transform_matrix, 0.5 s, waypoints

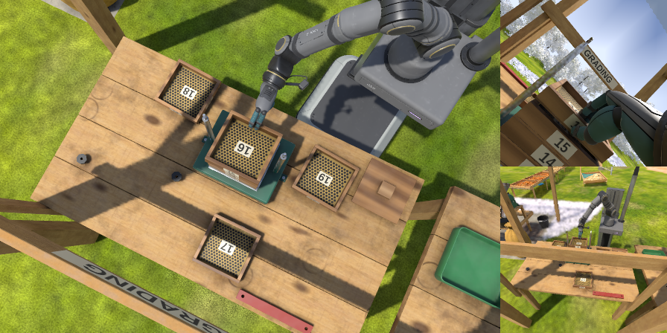R 492 -252 203, 63 6 -78, 77 9 63, 8, tips 13 28 104, 18 47 106, 4 49 105. Base. Camera 738 -118 1276, -13 -7 -99, -57 82 1
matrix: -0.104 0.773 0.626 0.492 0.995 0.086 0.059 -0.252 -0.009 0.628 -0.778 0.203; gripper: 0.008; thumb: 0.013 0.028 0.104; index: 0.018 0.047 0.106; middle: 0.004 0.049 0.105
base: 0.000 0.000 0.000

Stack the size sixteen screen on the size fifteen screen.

matrix: -0.107 0.870 0.481 0.486 0.994 0.104 0.032 -0.254 -0.022 0.482 -0.876 0.198; gripper: 0.000; thumb: 0.017 0.044 0.099; index: 0.017 0.036 0.102; middle: 0.004 0.045 0.103
